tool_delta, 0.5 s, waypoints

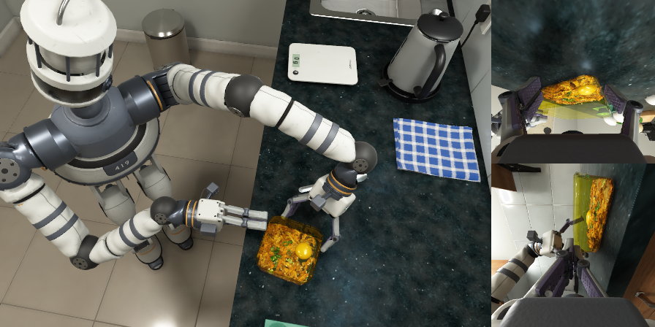R 39 805 321, 99 0 -12, 0 100 -1, 0. L 149 830 308, -39 84 -38, 68 -1 -74, 105. Camera 1766, 0 86 51, 100 0 0

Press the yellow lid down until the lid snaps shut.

R526501488501458500500 L493475505479501466499
